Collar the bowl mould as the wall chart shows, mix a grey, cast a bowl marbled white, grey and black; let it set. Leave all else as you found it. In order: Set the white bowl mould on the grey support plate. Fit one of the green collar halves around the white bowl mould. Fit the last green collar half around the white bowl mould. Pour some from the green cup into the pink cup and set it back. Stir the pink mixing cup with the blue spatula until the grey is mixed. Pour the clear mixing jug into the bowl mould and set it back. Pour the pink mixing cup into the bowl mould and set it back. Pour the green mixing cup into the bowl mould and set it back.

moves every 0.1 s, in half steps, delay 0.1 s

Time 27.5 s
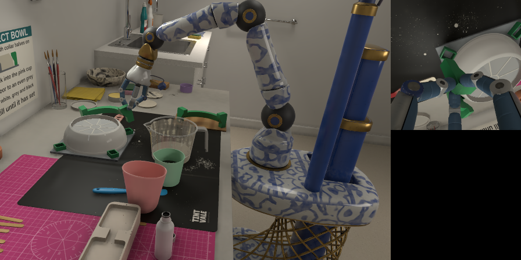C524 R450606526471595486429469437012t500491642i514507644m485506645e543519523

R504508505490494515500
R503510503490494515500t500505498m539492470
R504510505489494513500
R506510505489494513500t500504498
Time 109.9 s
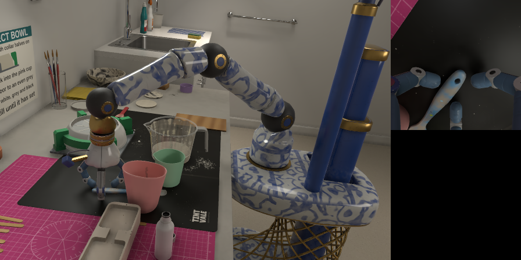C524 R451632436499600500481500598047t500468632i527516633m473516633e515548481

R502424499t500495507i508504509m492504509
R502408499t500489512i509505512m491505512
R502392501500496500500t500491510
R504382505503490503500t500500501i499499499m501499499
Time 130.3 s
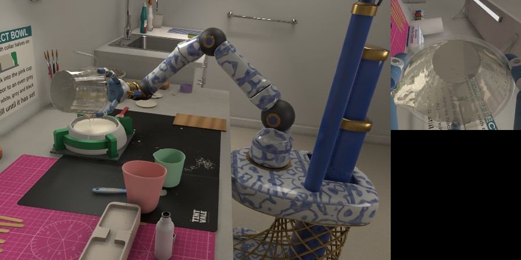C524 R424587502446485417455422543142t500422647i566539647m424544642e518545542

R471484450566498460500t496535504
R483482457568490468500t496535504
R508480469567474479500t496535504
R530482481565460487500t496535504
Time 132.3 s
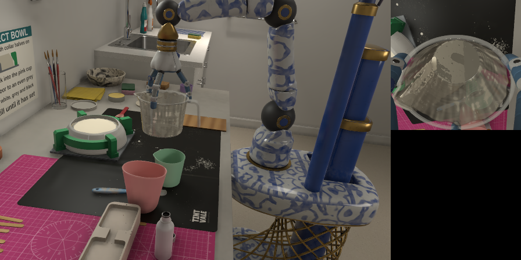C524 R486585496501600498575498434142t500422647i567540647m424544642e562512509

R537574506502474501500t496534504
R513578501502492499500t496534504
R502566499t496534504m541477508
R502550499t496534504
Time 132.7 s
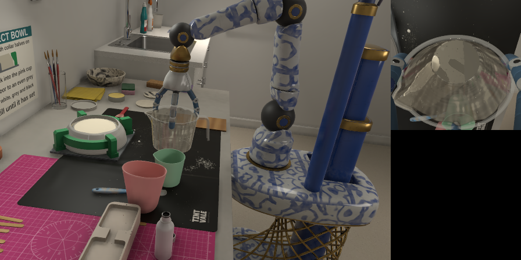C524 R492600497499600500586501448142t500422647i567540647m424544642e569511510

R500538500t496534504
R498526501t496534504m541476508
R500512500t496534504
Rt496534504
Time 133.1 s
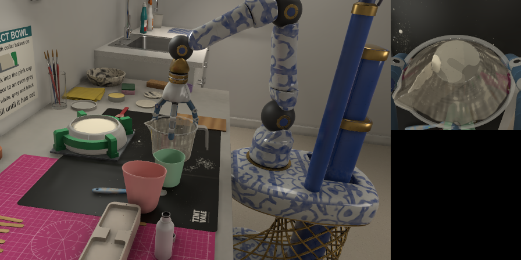C524 R492608497499600500585501448142t500422647i567540647m424544642e566512509

Rt496534504
R500498500t496534504
Rt496534504
Rt498519504i478486505m523487508
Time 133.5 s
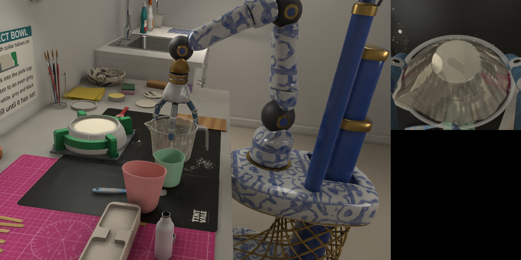C524 R493608497499600500585501448142t500422647i567540647m424544642e566512509

Rt500502500i498499501m502499501
Rt500499500i500500501m499500500
Rt500499501i500500501m499500500
Rt500499501i500500501m500500499
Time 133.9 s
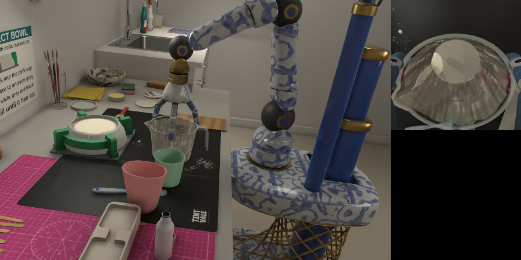C524 R493608497499600500585501448142t500419646i570542646m421546641e566512509

Rt500499501i500500501m500500499
Rt500491494i508504495m493504494
Rt500485490i513506491m486507490
Rt500488492i511505492
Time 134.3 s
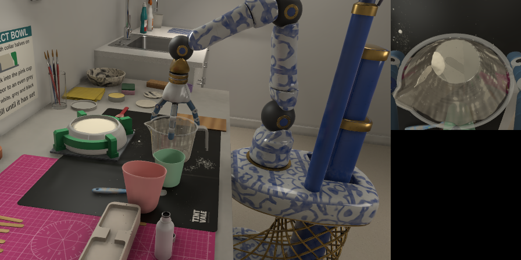C524 R493608497499600500585501448142t500412643i574544644m417549637e566512509

Rt500496497i506503496m496502497
Ri501501499m502499501
Rm503498502
Rm503498502
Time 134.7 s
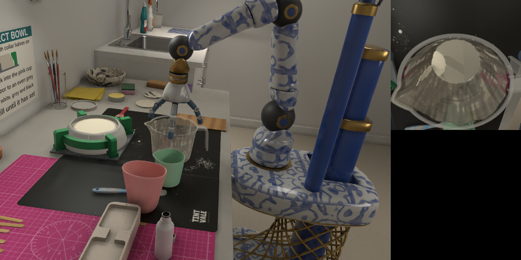C524 R493608497499600500585501448142t500405638i582548638m411551633e566512509

Rm504498503
Rm504498503
Rm504498503
Rm503498503
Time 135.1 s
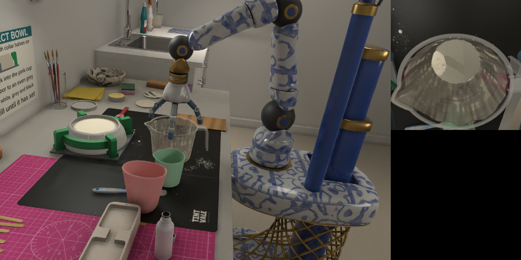C524 R493608497499600500585501448142t500405638i582548639m415549636e566512509

R500488500m502499502
R500462500
R500442492496508501500t500504503i496497504m504498503
R500440477487526504500t500509506i491494507m508495506
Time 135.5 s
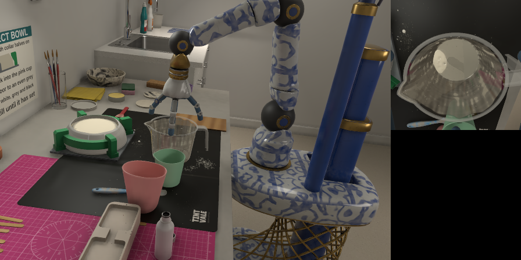C524 R493602497499600500585501447142t500405638i582548639m418548639e567511509

R497452461479544506500t500511507i489493507m511494507
R496472451473554508500t500510506i488493505m510494506
R497486445471560508500t500508503i489494502m510494503
R498490444469562509500t500507501i491495501m509495501
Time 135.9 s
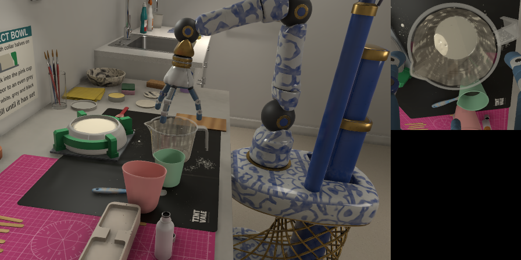C524 R492594488492599486564494423142t500418646i569540646m429541646e573511510

R498490442470562511500t500506500m510494500
R498490442470562511500t500505500i496497500m504498500
R498492442471562508500t500508500i496498500m504498500
R500492442471562508500t500501501i495497501m505497501
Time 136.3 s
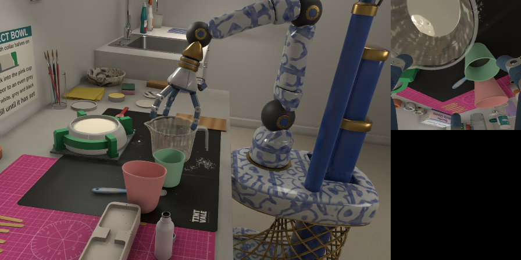C524 R491592476475593473525479405128t500426647i561535647m439535647e581511511

R499492440473562508500t500511503i481489502m520488502
R499494440476564505500t500501499i500500499m501500500
R497496438477566500500t500502498i504503499m495503499
R496496437479566498500
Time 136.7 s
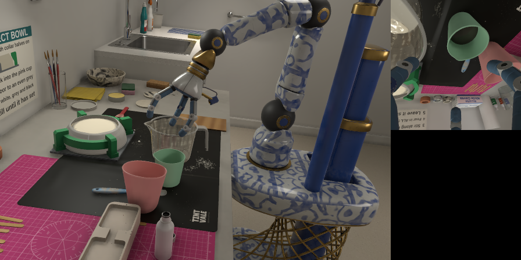C524 R490591463458587473482463409110t500433648i553530648m448530648e587511510

R498498434480568495500i504502499
R496500435483566492500
R496502435484566488500
R496502435483566486500
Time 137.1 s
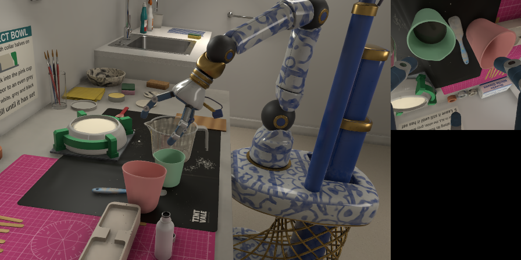C524 R489591450451586484441454433120t500432646i559534646m441534647e584511505

R495502433485568484500
R493502433487568483500
R490504436487566483500
R492506438487564483500
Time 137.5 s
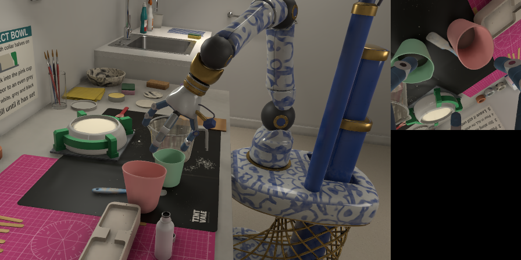C524 R488591437457590498413459474120t500432646i559534646m441534647e561513504

R494506443489558482500
R496506451490550486500
R495504462493540490500
R498502471493530492500
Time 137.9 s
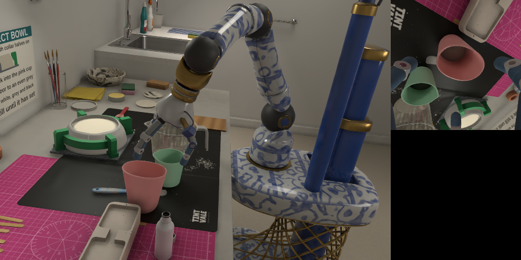C524 R487592425469595506406468513120t500432646i559534646m441534647e543520495

R498502480494520495500
R500500492498510499500
hold
hold
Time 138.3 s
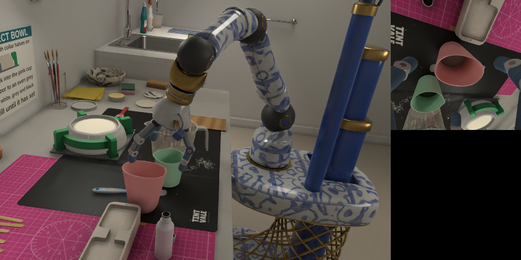C524 R487592422473596508408472526120t500432646i559534646m441534647e539523490

hold
R499528502500488500500t500503500i498499500m501499500
R493556504500478500500t500502500m502499500
R487568506500482500500
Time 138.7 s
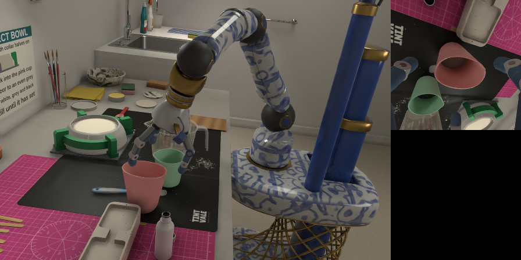C524 R487596422473596506406472521118t500434646i558533646m442534647e539523491

R485566504500490500500t500502500i497498500m502499500
R486560502t500508500i493496500m506496500
R486552502t500511500i489494500m510494500
R488542503t500509500i490494500m510494500
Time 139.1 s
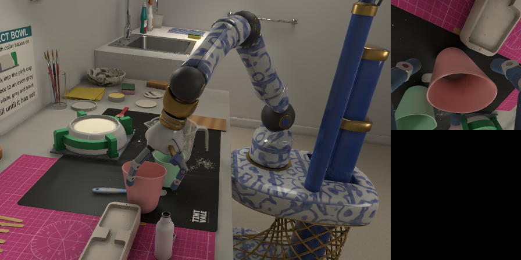C524 R484610423472596505405472515107t500439646i553530646m446531647e535526491

R490534503t500506500i495497500m504498500
R494520502t500504500i497498500m504498500
Rt500498501i493496500m507496500
Rt500496500i499499500m502499500
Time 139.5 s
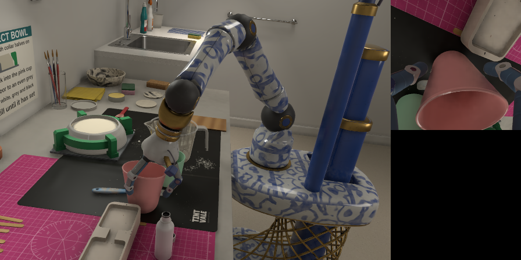C524 R482616423472596505405472515090t500447646i545526646m454527647e532528489

Rt500502500i498499500m503498500
Rt500510500i495497501m499500500
Rt500512500i490494500
Rt500512500i490494500
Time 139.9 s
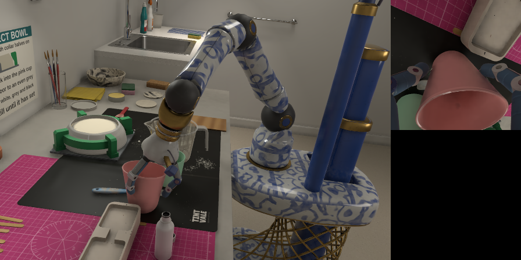C524 R482616424472596504405472515082t500451647i540523647m456525647e532528490

Rt500502500i497499500m504498500
Rt500509498i488493497m516492498
Rt500516496i478486493m526486494
Rt500520495i474484491m528484493
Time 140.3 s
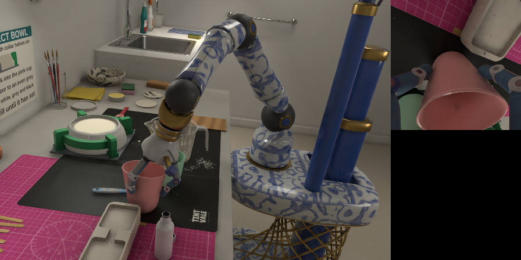C524 R482616424472596504405472515077t500455647i538522647m457525647e532528490

Rt500520495
Ri475487492
Rm524486493
Ri477487492
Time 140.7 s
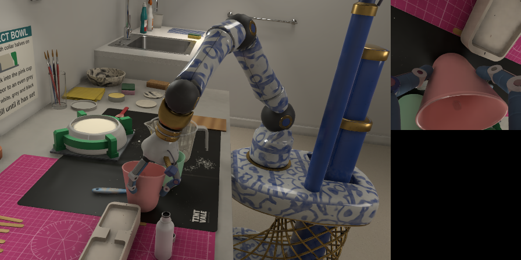C524 R482616423472596505405472515071t500456646i535521646m460524646e532528490

hold
Ri479487493m521486494
hold
R502496499
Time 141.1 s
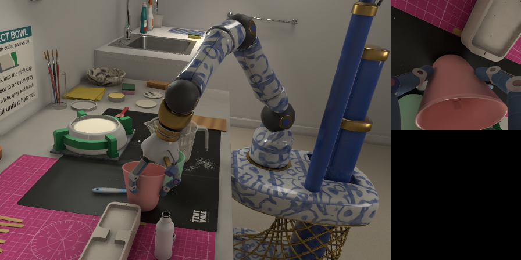C524 R482616423472596504405472515068t500456646i533520646m462523646e532528490

R502494499
Ri482487493m519486494
hold
hold
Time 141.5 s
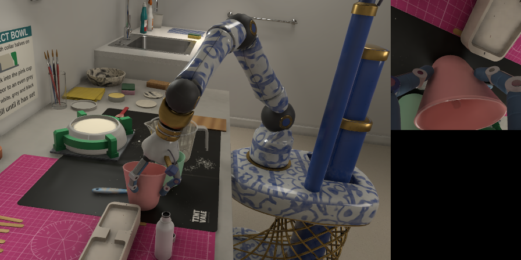C524 R482615423472596504405472515067t500456646i532519646m463521646e532528490

hold
hold
hold
hold
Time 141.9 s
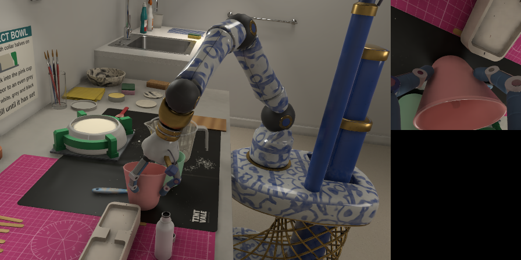C524 R482616423472596504405472515066t500457646i532518645m463520646e532528490

Rt500519496i484488494m518487495
hold
hold
hold
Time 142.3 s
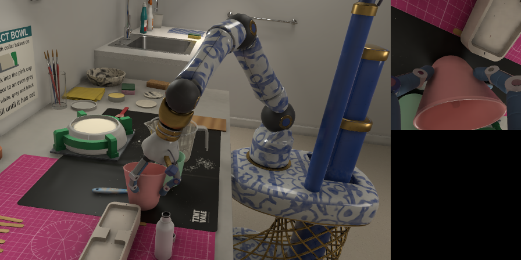C524 R482616423472596504405472515065t500457646i532518645m463520646e532528490

R501476502e501498510
R501452502i483487494m516487495
R495428504498504501500
R488420508498510499500
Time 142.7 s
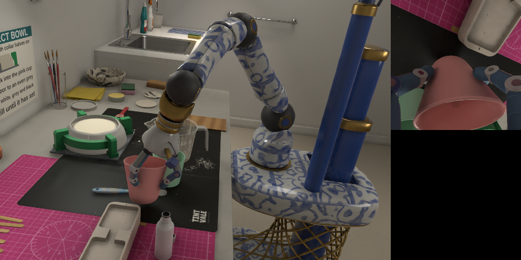C524 R482609424472596504405472515065t500457646i532517645m463519646e533527491

R467424522496526495500
R445440535493540490500
R429460543492552488500
R425476549490556488500
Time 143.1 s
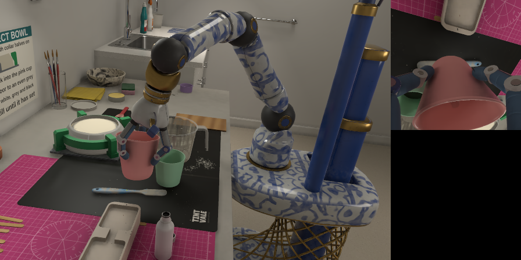C524 R474595429479598506409478536064t500457646i532516645m463519646e533526493

R425486549490556488500
R423486551488558489500i485488494m517487495
R424488553487558489500
R427488557484556488500
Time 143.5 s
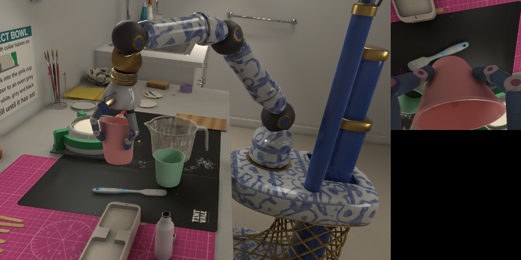C524 R458592439490599504431490572064t500457646i532516645m463519646e524533492

R430492560480552489500
R432494561479550492500
R436496566476550495500
R442498565474548495500
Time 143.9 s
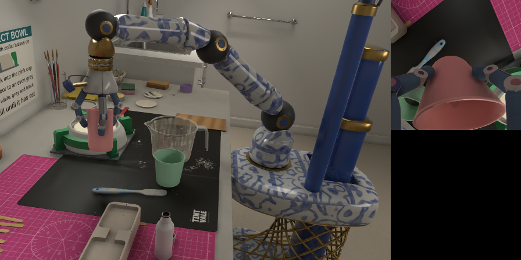C524 R443591451498600492463507593064t500458646i532515645m463519646e515541495

R445500568470546496500e480514562
R447500567468542499500e487508570
R450502571466542499500t500518495i484490494m516486495e494502574
R453504568467540501500e500498573
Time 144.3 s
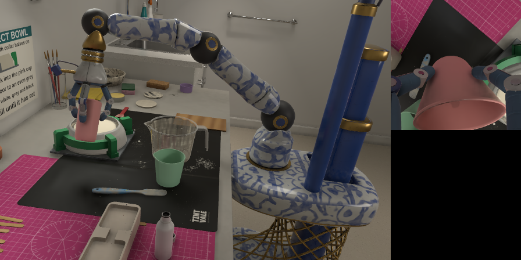C524 R432591465494596471495529596064t500458646i532515645m463519646e511545508

R454504565469538501500
R458502562471536500500
R463502552473532501500
R471502544478526502500
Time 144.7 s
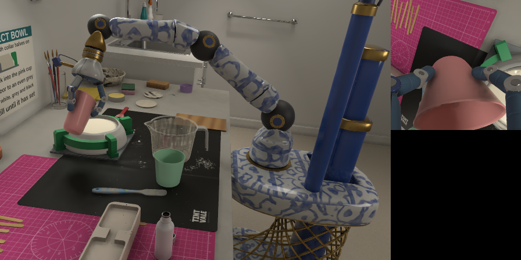C524 R422592477484587454520549585064t500458646i532516645m463519646e511545521

R479502535484520501500
R483500526487516499500
R491500513i485490495m516485494
hold
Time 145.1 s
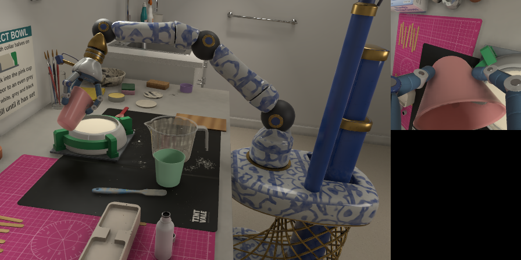C524 R417592484477581447532558575063t500458646i532516645m463519646e512546528

hold
hold
hold
R501498502498500501500
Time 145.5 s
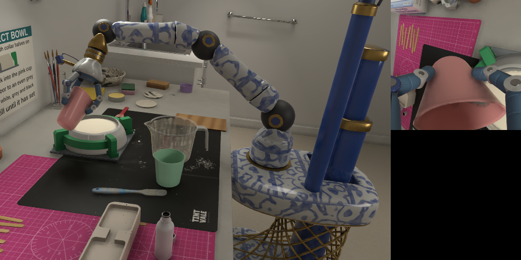C524 R417593484477581447532558575063t500458646i531516645m463519646e512546529

hold
hold
hold
hold
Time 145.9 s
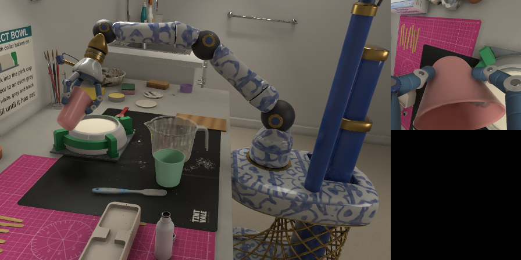C524 R417593484477581446532559575063t500458646i531516645m463519646e512546529

hold
hold
hold
hold
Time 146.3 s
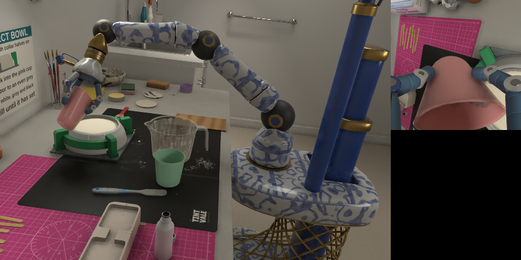C524 R417593484477581446532559575063t500458646i531516645m462519646e512546529

hold
hold
hold
R502506506485500506500t500518495i486491495m517485494
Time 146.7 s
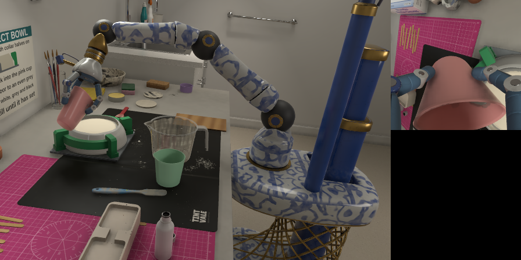C524 R417593484477581446532559575063t500458646i531516645m462519646e512546529

R505514509472500512500
R506514515468500513500
R505510511472500512500
R498508509478500511500
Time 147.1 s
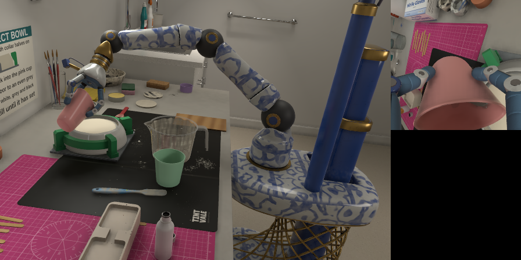C524 R417595485471569433526573564063t500459646i531516645m462519646e515546538

R492504507485500506500
R490504507488500503500
R491504511489500505500
R494504516487500506500
